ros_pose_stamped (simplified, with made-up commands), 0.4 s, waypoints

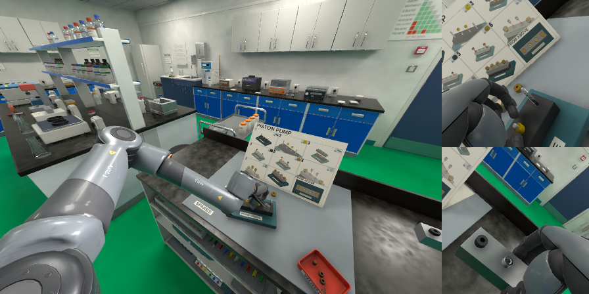R 491 -413 225, -2 -5 -100, 98 -20 -1, 35, tips 17 21 124, 26 72 125, 6 73 125, -15 73 121. L 567 57 65, 6 -2 -100, -95 31 -7, 10, tips 17 -28 108, 26 -65 109, 6 -43 71, -13 -41 62. Base. Camera 134 35 587, 78 34 -52, 40 -92 0
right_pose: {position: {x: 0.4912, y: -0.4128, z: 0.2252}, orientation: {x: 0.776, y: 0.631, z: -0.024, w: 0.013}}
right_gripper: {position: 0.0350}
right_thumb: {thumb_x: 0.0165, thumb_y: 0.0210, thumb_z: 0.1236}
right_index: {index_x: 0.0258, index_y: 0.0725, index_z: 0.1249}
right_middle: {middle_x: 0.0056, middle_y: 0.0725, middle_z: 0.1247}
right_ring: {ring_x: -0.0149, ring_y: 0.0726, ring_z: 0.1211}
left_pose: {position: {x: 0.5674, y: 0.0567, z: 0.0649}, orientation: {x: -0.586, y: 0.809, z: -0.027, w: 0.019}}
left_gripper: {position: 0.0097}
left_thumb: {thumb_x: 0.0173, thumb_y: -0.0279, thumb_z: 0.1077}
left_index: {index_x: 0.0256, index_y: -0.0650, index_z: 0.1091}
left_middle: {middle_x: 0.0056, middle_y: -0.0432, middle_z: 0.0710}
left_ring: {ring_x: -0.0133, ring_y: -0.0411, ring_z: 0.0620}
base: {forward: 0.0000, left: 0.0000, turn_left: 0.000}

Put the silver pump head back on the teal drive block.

right_pose: {position: {x: 0.4994, y: -0.3545, z: 0.2221}, orientation: {x: 0.763, y: 0.646, z: -0.024, w: 0.013}}
right_gripper: {position: 0.0202}
right_thumb: {thumb_x: 0.0238, thumb_y: 0.0730, thumb_z: 0.0965}
right_index: {index_x: 0.0238, index_y: 0.0424, index_z: 0.1139}
right_middle: {middle_x: 0.0056, middle_y: 0.0535, middle_z: 0.1170}
right_ring: {ring_x: -0.0169, ring_y: 0.0664, ring_z: 0.1198}
left_pose: {position: {x: 0.5642, y: 0.0684, z: 0.1384}, orientation: {x: -0.600, y: 0.799, z: -0.030, w: 0.019}}
left_gripper: {position: 0.0101}
left_thumb: {thumb_x: 0.0174, thumb_y: -0.0281, thumb_z: 0.1078}
left_index: {index_x: 0.0260, index_y: -0.0653, index_z: 0.1090}
left_middle: {middle_x: 0.0056, middle_y: -0.0442, middle_z: 0.0750}
left_ring: {ring_x: -0.0131, ring_y: -0.0401, ring_z: 0.0668}
